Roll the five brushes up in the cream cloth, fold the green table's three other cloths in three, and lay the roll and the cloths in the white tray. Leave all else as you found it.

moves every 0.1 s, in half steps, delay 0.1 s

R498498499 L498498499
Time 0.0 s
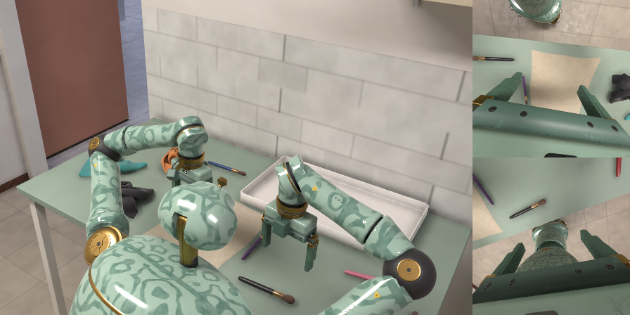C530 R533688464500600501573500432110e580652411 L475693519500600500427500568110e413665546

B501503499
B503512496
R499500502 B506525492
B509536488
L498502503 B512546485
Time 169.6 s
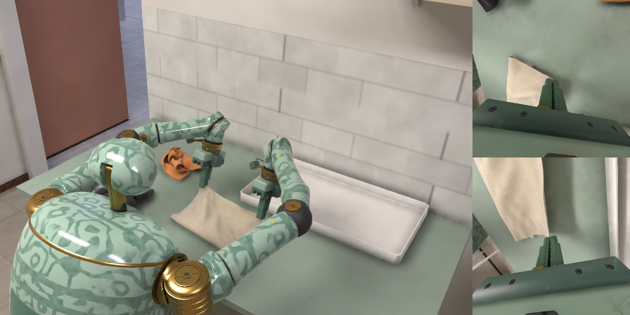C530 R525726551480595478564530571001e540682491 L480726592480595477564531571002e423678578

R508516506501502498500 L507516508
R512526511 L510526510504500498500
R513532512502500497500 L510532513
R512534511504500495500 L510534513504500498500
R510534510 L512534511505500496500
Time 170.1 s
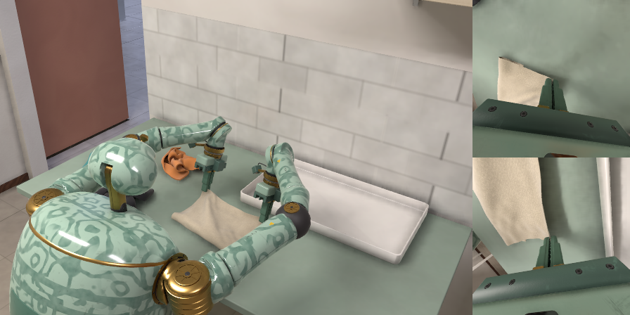C530 R528733553481596479565528571001e539684492 L482733594481596479564528571002e425682578

R507528508503500500500 L508528509
R504520505503500500500 L504518505
L502508501
R500500500
hold
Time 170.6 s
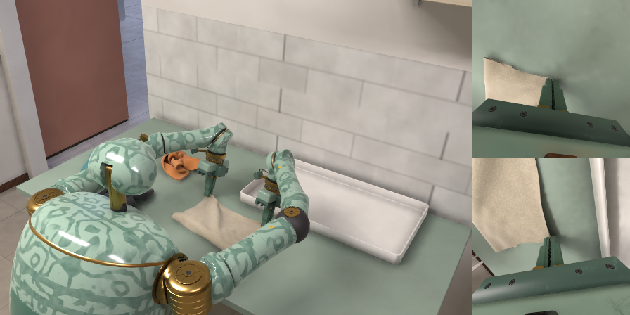C530 R529738555482596481565526571001e539688493 L484738596482597481565526572002e427686577

hold
R498498499500500500510 L498498499500500500510
R498498499500500500507 L498498499500500500506
hold
hold
R498498499500500500505 L498498499500500500506
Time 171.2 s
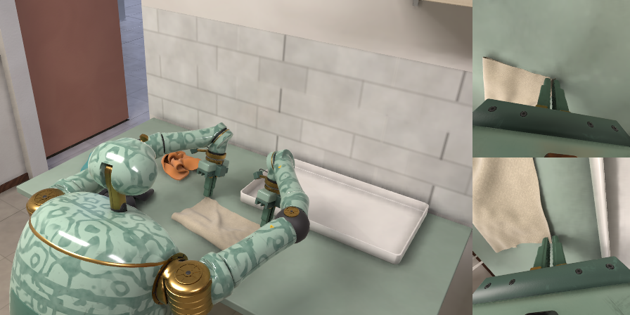C530 R529738555482596481565526571007e539688493 L484738596482597481565526572006e427686577

hold
hold
hold
R505496504501500498500 L505496504501500498500
R508492509 L508494509
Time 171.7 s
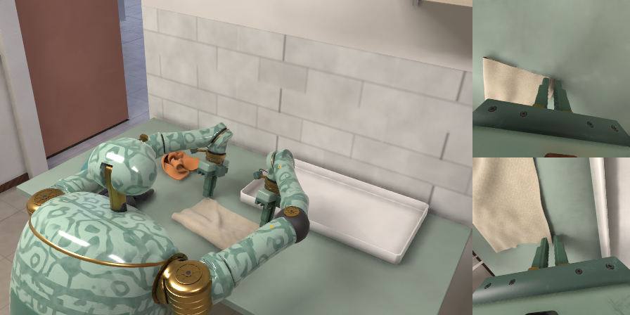C530 R529738555482596481565526571012e539688493 L484738596483597481565526572012e427686577

R507488508501498498503 L508488506501500498503
R503484502502498497505 L503484502504500498506
R498476496505500494500 L498476496505500496500
R492470491506500495503 L492470491506500495500
R486464485506500495500 L488464486508500493500
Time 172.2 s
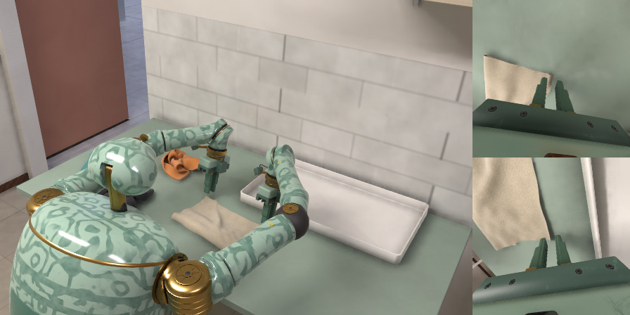C530 R530734556486598483565522572020e539686493 L485734597485597483565522572018e428684576

R485464484508500493500 L485464484508500493500
R491476488 L488476489
L496490495500500500503
hold
hold
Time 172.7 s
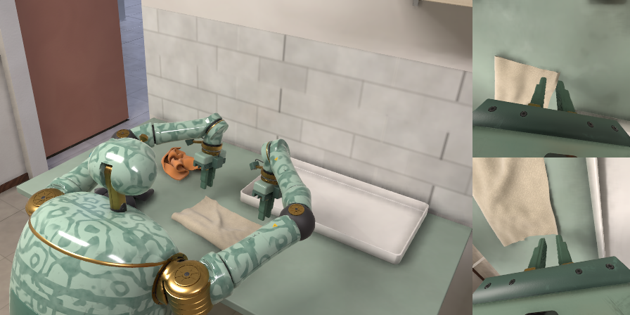C530 R528728554489599487566517573020e541683489 L483728595488599488566517573021e419679581

hold
hold
hold
R490496490502500497500 L490498490502500497500
R480494477506500495505 L481496478505500494504
R468494466508500493500 L470494467509500492500
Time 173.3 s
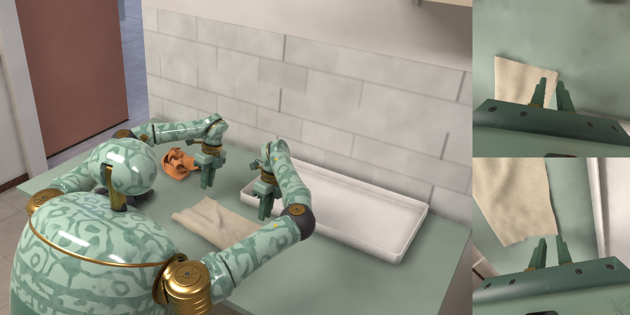C530 R528728553490599488566516573020e542683488 L482728594489599488566516573021e418679582

R463496460509500492504 L466494459509500492503
R461496456509500492500 L464496455509500492500
R461500456508500493500 L462500454508500493500
R462508457506500495500 L464508455505500494500
R463516460505500496500 L466516459505500494500
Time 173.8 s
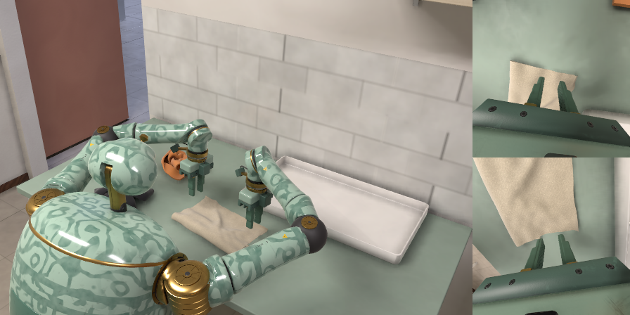C530 R518727543497600496567505574028e548685478 L473727583497600497567505574028e402680589

R471516468504500498500 L472518467
R480514477501500498503 L482514477501502498503
R488508489 L491506488
R495502496500500500500 L496502495500500500500
hold
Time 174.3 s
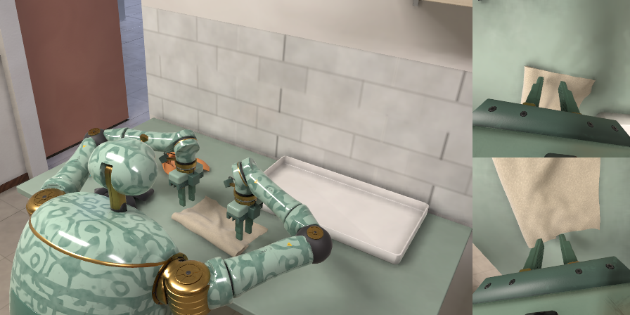C530 R512731536500600500567500574031e550689475 L467731576501600500567500574031e396684591

hold
hold
hold
R500512500 L499512502
R499526502 L498526503502500501500
R499532502 L498532503
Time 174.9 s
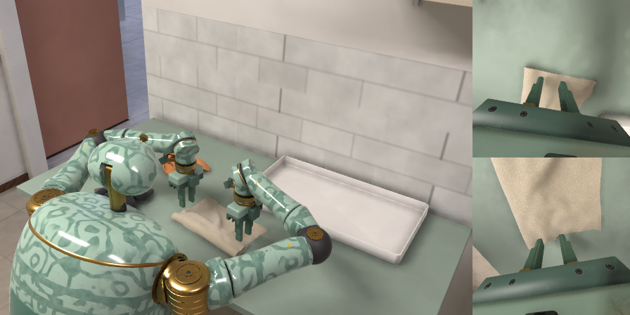C530 R512733536500600500567500574031e550689475 L467733576500600500567500574031e396685591

R499530502 L498528503
R500518500 L499516502
hold
hold
L498498499
hold
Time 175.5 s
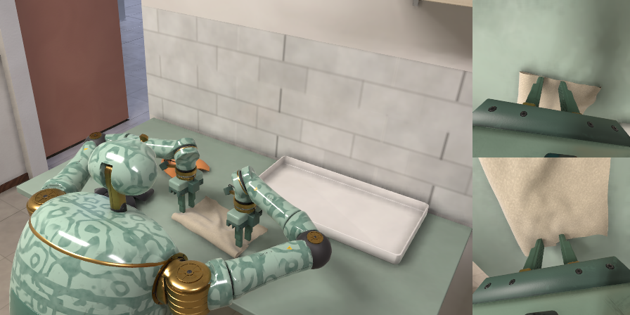C530 R512738536500600500567500574031e550693475 L467738577500600500567500574031e396688592

hold
R498500499 L498502499
R498502499
R500504500 L500504500
R500504500 L500504500
R498504499 L500504497
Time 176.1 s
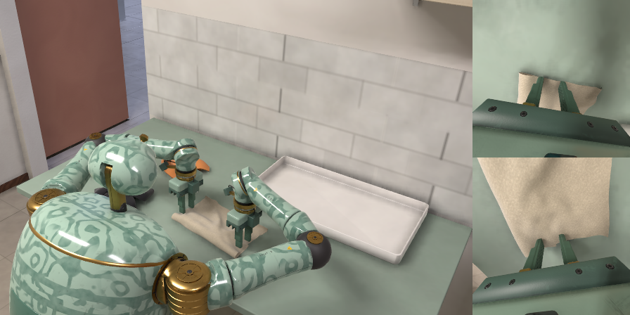C530 R512739536500600500567500574031e550693475 L467739577500600500567500574031e395688592

R498502499 L498502499
R500502500500500500497 L498502499
R500504500500500500509 L498504499
R498504499 L500504500
R500502497 L500504500500500500497
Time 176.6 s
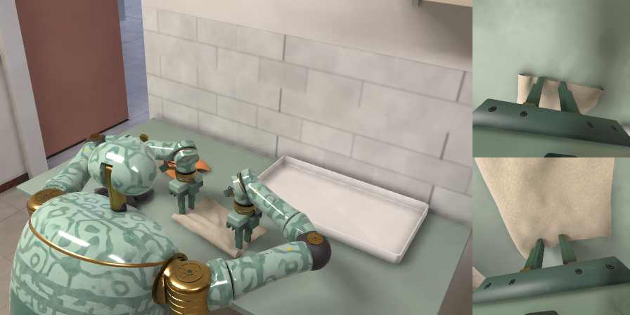C530 R512740537500600500567500574030e550694475 L467740577500600500567500574031e395689592

R501502498 L498504499500500500509
R500504500 L498504499
R498498499 L500498500
hold
hold
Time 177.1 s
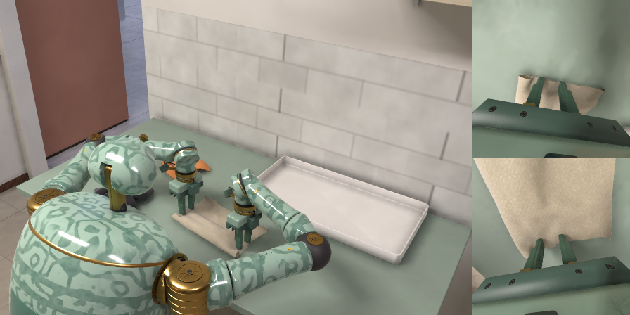C530 R512741536500600500567500574030e550694475 L467740577500600500567500574030e396689592

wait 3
R500500500 L498500499
R500502500 L498502499
R500504500
L500504500
R498504499500500500494 L500504500500500500495
hold
R500504500
